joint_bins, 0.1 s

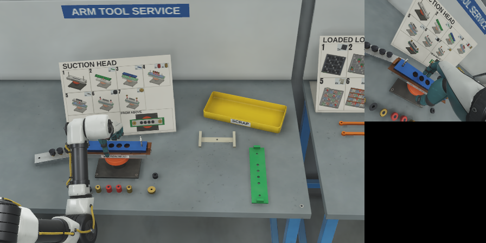R joints 25 17 103 17 -91 4, 539 -319 139, 0 0 -100, 100 -1 0, 62, tips 15 8 125, 23 85 125, 7 85 126, -10 41 66, -21 40 59. Torso joints 404. Base. Camera -596 -681 1379, 71 6 -70, 4 -100 -5

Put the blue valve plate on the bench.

130 128 120 128 133 126 166 128 128 128 128 128 128 128 128 128 128 128 128 128 127 129 128 128 128 128
